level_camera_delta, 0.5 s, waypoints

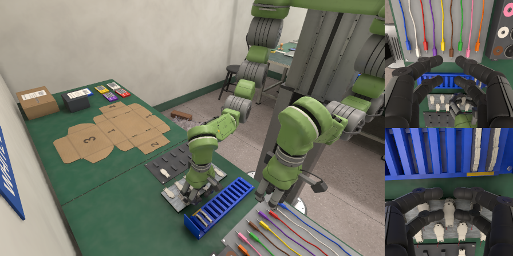R 38 615 446, 1 100 0, -76 0 -65, 13, tips 19 -15 130, 18 14 130, -18 15 131, -18 -15 131. L 224 473 338, 0 100 0, -75 0 -66, 18, tips 18 17 147, 18 -17 146, -18 -17 146, -18 17 146. Base. Camera 636, 1 59 81, 100 -2 0

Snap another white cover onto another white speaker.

R499504500500500500506t500496500i500504500m500501499r500499498 L500500500500500500501t500500500i500500500m500500500r500500500 B500500500
